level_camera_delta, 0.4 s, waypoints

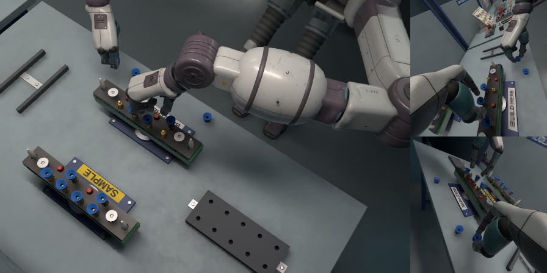R -249 992 754, 0 100 0, 2 0 -100, 7, tips 21 38 152, 24 75 154, 9 55 79. L -116 901 530, 0 100 -2, 100 0 -3, 19, tips 21 -30 153, 22 -87 155, 9 -52 91. Base. Camera 1058, 2 89 45, 100 -2 0

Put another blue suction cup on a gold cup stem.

R523430396500475500493t501508498i501493498m500500500 L589540537500474501501t500501500i500499500m499498502 B500500500
